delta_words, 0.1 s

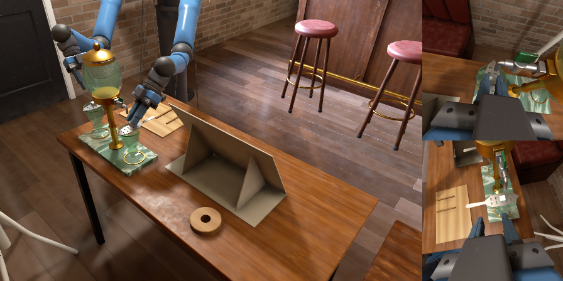R -484 597 1183, 47 77 -43, -68 0 -74, 40. L -271 624 964, -50 67 -55, -74 0 67, 15. Base. Camera 1551, 1 59 80, 100 -2 0

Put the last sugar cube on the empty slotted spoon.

R right 0 L left 9 down 3 near 8 tipright 1 close 2 B500500500
